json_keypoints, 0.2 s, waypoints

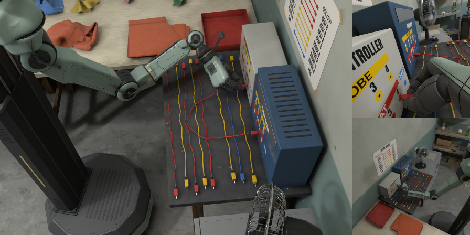R 719 278 50, 74 9 -67, 13 -99 1, 0, tips 20 43 149, 21 69 151, 8 54 76, -13 51 67. Base. Camera 714 -761 1222, -16 58 -80, 98 17 -7
{"arm": {"points": [630.5, 266.6, 130.9, 717.5, 287.5, 50.4, 720.1, 267.6, 50.5], "thumb": [19.6, 42.6, 148.9], "index": [21.4, 69.1, 150.8], "middle": [8.4, 53.7, 76.0], "ring": [-13.5, 51.4, 67.5]}, "base": [0.0, 0.0, 0.000]}

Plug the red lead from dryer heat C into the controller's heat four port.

{"arm": {"points": [631.4, 265.6, 122.7, 723.4, 288.5, 48.5, 726.1, 268.5, 48.4], "thumb": [24.6, 72.6, 136.9], "index": [27.3, 38.1, 136.7], "middle": [8.4, 54.2, 75.5], "ring": [-13.5, 50.7, 67.9]}, "base": [0.6, 0.0, 0.000]}
